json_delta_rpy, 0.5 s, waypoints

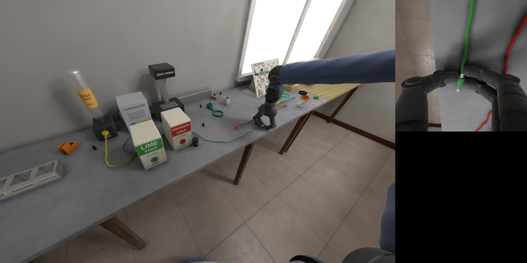R 820 -517 2, 6 -11 -99, 89 46 0, 6, tips 0 -15 157, 15 13 158, -15 14 160. Base. Head -5 40. Camera 140 -13 568, 76 -6 -65, -8 -100 0

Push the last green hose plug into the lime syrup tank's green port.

{"arm": {"position": {"x": 8.7, "y": 7.2, "z": 58.7}, "rotation": {"roll": -0.1, "pitch": 0.1, "yaw": 4.9}, "grip": 0.00, "thumb": {"thumb_x": 0.0, "thumb_y": 4.7, "thumb_z": -1.4}, "index": {"index_x": 0.0, "index_y": -3.2, "index_z": 0.1}, "middle": {"middle_x": 0.0, "middle_y": -7.0, "middle_z": -1.4}}}
